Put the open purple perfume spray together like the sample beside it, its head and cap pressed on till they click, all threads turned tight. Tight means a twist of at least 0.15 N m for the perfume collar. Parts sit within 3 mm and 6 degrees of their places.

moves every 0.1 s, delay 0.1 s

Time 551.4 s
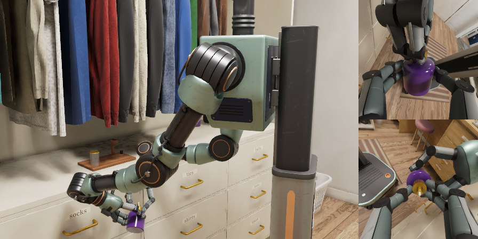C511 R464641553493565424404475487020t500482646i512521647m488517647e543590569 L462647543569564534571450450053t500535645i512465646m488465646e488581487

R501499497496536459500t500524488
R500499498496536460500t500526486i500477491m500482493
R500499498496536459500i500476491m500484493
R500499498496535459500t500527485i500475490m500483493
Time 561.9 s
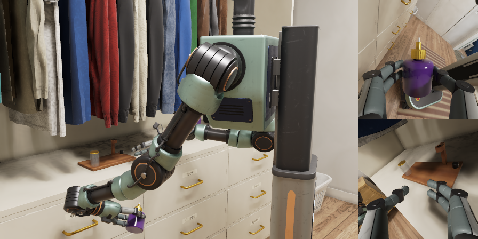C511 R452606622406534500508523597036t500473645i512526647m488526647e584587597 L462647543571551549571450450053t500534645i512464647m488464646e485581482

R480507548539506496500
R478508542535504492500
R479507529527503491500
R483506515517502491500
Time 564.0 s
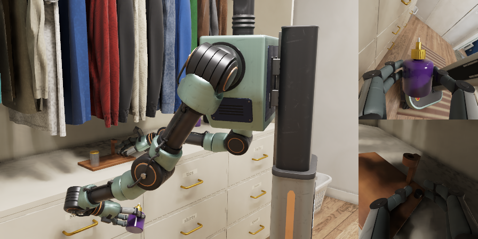C511 R434614643411537526513466593020t500480644i512518646m488519646e560590595 L462647543571551549571450450053t500534645i512464647m488464646e485581482

Rm500502501
hold
hold
R500500498t500502501m500495500
Rt500504502
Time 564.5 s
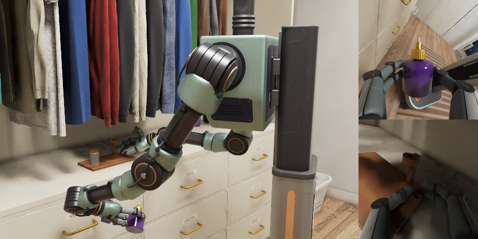C511 R434614643411537526513466593022t500480645i512520646m488520647e560590595 L462647543571551549571450450053t500534645i512464647m488464646e485581482

Rm500494500
Rm500494499
Rt500502501m500494499
Rm500493499
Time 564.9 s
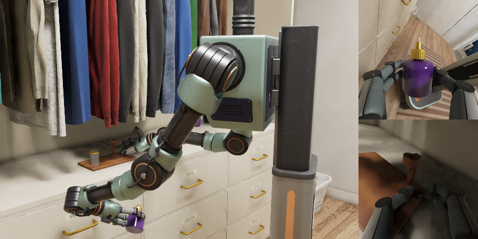C511 R434614643411537526513466593015t500484647i512520646m488513646e560590595 L462647543571551549571450450053t500534645i512464647m488464646e485581482

Rt500502500m500493498
Rt500502500m500493498
Rm500492497
Rm500492497
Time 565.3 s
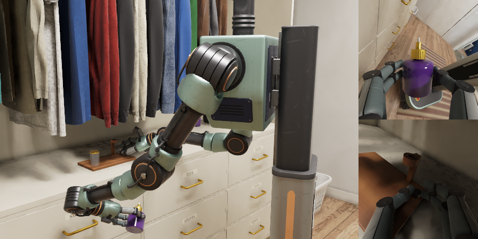C511 R434614643411537526513466593014t500484648i512520646m488510646e560590595 L462647543571551549571450450053t500534645i512464647m488464646e485581482

Rm500491496
Rm500491496
R502499498m500491496
R505494497
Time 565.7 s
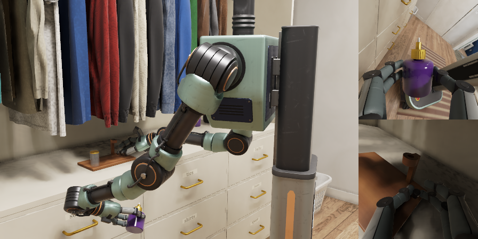C511 R434613643411537526513466593013t500483648i512520646m488508645e560590595 L462647543571551549571450450053t500534645i512464647m488464646e485581482

R509488496500500501500
R515486495498502505500
R521489495495505508500 L503499498
R532496496494507506500 L503499497501499501500
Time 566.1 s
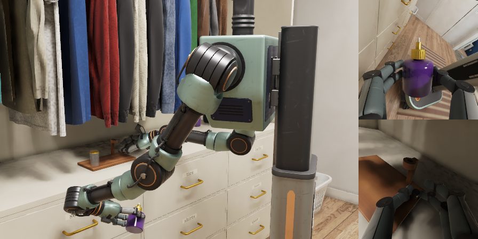C511 R438609642410534527516468594014t500482648i512520646m488507645e567590595 L462647543571551549571450450053t500534645i512464647m488464646e485581482

R542502499494508501500 L504499497i500533491m500534489
R550505504496509497500 L505500496501499501500
R552504509499511496500 L506499496502499501500
R555502513502512494500 L506500495503498500500
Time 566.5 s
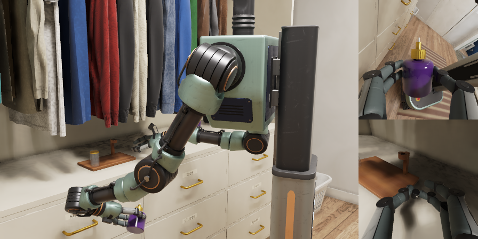C511 R455610644413536535527475593014t500482649i512520646m488507645e585586597 L463647542569551551572452450053t500534645i512464647m488464646e489583480

R555499513504512493500 L506500495503498500500
R554497512505513493500 L506500495503499500500
R556496511504515493500 L506500496
R556495509504516495500 L505500496502499500500
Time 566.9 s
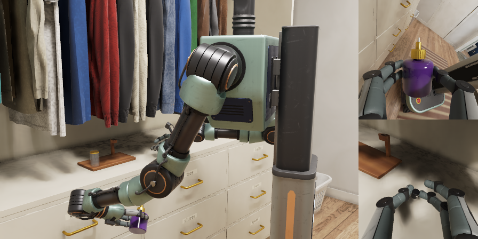C511 R478610650425541552540467585014t500482649i512520646m488507645e603576605 L465647541568549554573454450053t500534645i512464647m488464646e492585478

R556496509505517496500 L505500496503499500500
R556496509506517497500 L505500495503499500500
R555495508507516498500 L505500495502499500500
R555495508507516499500 L505501495502499501500
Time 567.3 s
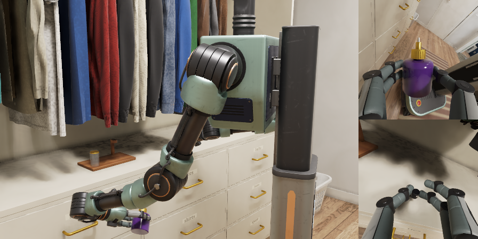C511 R501607655441541570556459572014t500482648i512520646m488507645e616563610 L467647540568547557574455449053t500534645i512464647m488464646e495587476

R550495508506515500500 L505500496502499501500
R539496506505512500500 L504500496
R527498503504508500500 L503500497501499500500
R514500501
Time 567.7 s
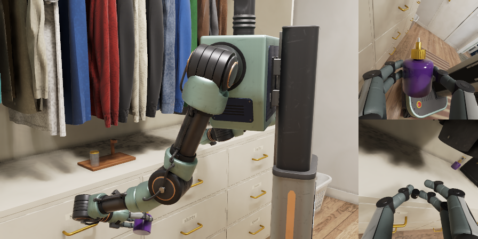C511 R520605658454535582568454557014t500482649i512520646m488507645e621554613 L468647539567547558575457449053t500534645i512464647m488464646e497588474

hold
hold
R501500499500501500500
hold
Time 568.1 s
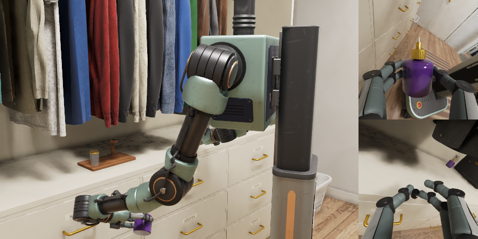C511 R522605659456534583569453555014t500482649i512520646m488507645e621554613 L469647539566546559575457449053t500534645i512464647m488464646e498588474

hold
B500499499
B499492489
B498481471
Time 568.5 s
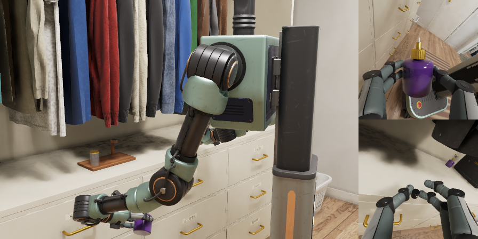C511 R522605659457534584569453555014t500482649i512520646m488507645e623554614 L469647539566546559575457449053t500534645i512464647m488464646e498588475

B496469454
B496464448
B496469455
B498480470
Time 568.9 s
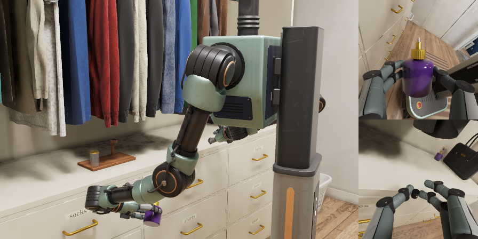C511 R548606674467534588576454546014t500482649i512520646m488507645e642553616 L480647562573547550568457441053t500534645i512464647m488464646e500588496

hold
hold
hold
hold
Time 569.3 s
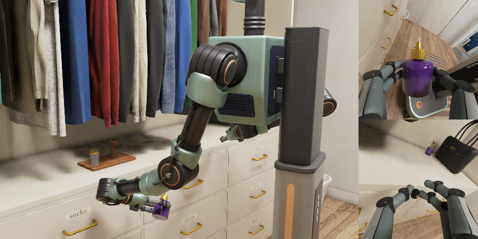C511 R554604676471534589577453543014t500482649i512520646m488507645e645554615 L482647566575546547566457438053t500534645i512464647m488464646e500588498

hold
hold
hold
hold
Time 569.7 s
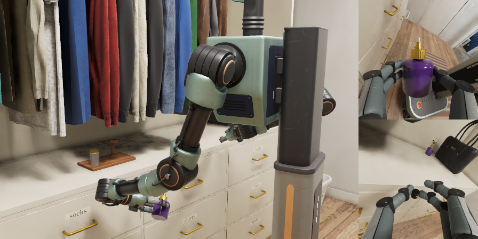C511 R555605677471534589577453543014t500482649i512520646m488507645e645554616 L483647567575547547566457438053t500534645i512464647m488464646e501588498

hold
L500500499
L501500499
hold
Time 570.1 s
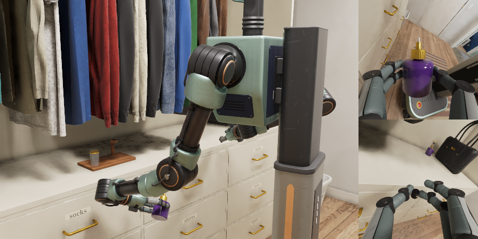C511 R554605676471534589577453543014t500482649i512520646m488507645e645554616 L482647566575546547566457438053t500534645i512464647m488464646e501588498

hold
hold
hold
R502500508501503500500
R503501519501506501500
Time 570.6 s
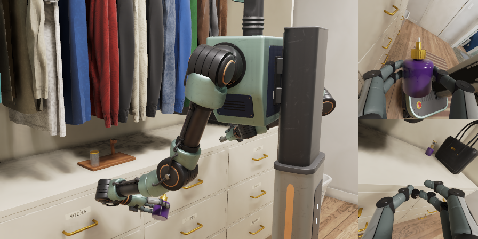C511 R555605678472534590578453542014t500482649i512520646m488507645e645554616 L482647566575546547566457438053t500534645i512464647m488464646e501588498

R504502534501510501500
R506503545501513501500
R508503552501515502500
R509502555501516502500
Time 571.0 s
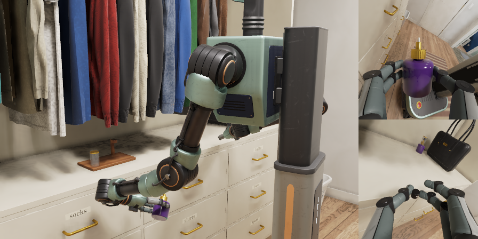C511 R557606696487532594585454527014t500482649i512520646m488507645e637558623 L482647566575546547566457438053t500534645i512464647m488464646e501588498

R509502554500515502500
R509502552500514502500
R509503545499513503500
R507505535498511502500
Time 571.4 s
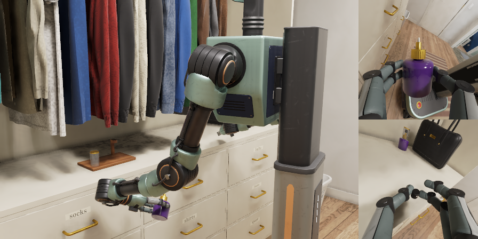C511 R561607718505532594590457509014t500482649i512520646m488507645e627563629 L482647566575546547566457438053t500534645i512464647m488464646e501588498

R505509521497509502500
R503513510497507502500
R502515502
R501514499
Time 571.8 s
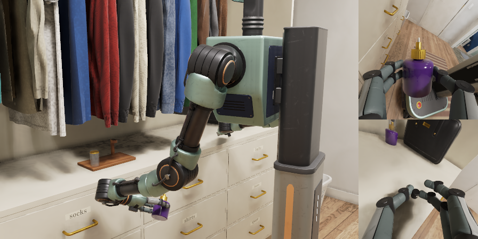C511 R562612725514536592591460502014t500482649i512520646m488507645e620569629 L482647566575546547566457438053t500534645i512464647m488464646e501588498

R501511498
R500508498
hold
R501501498
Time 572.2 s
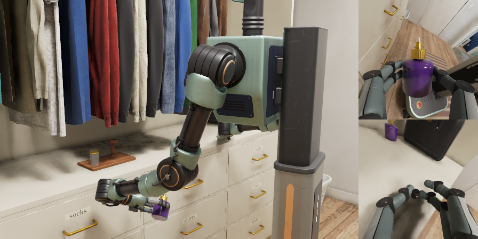C511 R562616725514536592591460502014t500482649i512520646m488507645e618572626 L482647566575546547566457438053t500534645i512464647m488464646e501588498

hold
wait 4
R501498498
hold
hold
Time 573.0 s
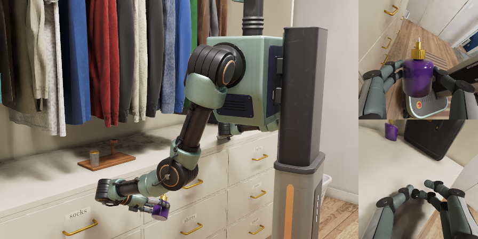C511 R562616724514536592591460502014t500482649i512520646m488507645e618571627 L482647566575546547566457438053t500534645i512464647m488464646e501588498

hold
Rt500502500m500499500
R501499498t500501500m500499500
Rt500499500i500502500m500501500
R501497497t500497499i500503500m500502499
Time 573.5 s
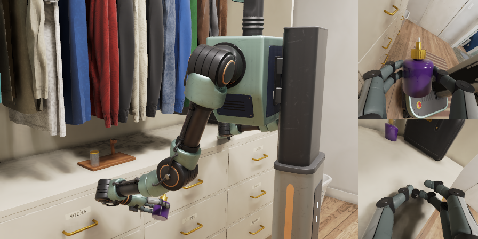C511 R562616724514536592591460502015t500482649i512520646m488508645e618571627 L482647566575546547566457438053t500534645i512464647m488464646e501588498

R500492492t500496499i500505500m500504499
R499487487500500499500t500490498i500508500m500511500
R499483483500499495500t500493498m500512501
R499482483500497489500t500497498i500503500m500510502
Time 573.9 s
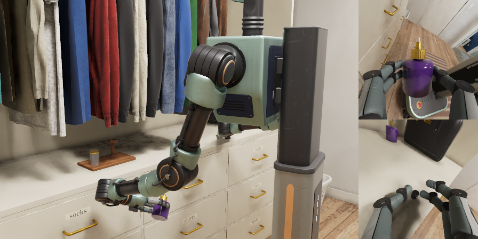C511 R561612721514536592591459502028t500475648i512526646m488514645e621569627 L482647566575546547566457438053t500534645i512464647m488464646e501588498

R503482488500494478500t500501498i500498500m500506501
R509483495500492467500t500502499i500495500m500503501
R517484506499491459500i500495500
R523486516499491455500t500501500
